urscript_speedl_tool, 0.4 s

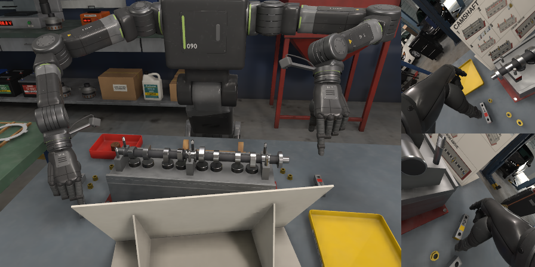R -344 537 595, 1 100 0, 42 0 -91, 69, tips 15 -10 123, 15 104 124, 7 44 74, -10 40 66, -21 39 59. L 284 386 626, 0 100 0, 12 0 99, 69, tips 15 11 123, 15 -104 124, 7 -43 74, -10 -40 66, -21 -39 59. Base. Camera 582, -1 50 86, 100 2 0

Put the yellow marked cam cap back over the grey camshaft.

speedl(in_tool([-0.003, -0.001, 0.045, 0.01, -0.02, 0.04]), a=5) # right
rq_move(73) # right
set_thumb([0.000, 0.000, 0.000]) # right
set_index([0.000, 0.000, 0.000]) # right
set_middle([0.000, 0.000, 0.000]) # right
set_ring([0.000, 0.000, 0.000]) # right
set_little([0.000, 0.000, 0.000]) # right
speedl(in_tool([0.000, 0.000, 0.000, 0.00, 0.00, 0.00]), a=5) # left
rq_move(72) # left
set_thumb([0.000, 0.000, 0.000]) # left
set_index([0.000, 0.000, 0.000]) # left
set_middle([0.000, 0.000, 0.000]) # left
set_ring([0.000, 0.000, 0.000]) # left
set_little([0.000, 0.000, 0.000]) # left
set_base([0.000, 0.000, 0.000])
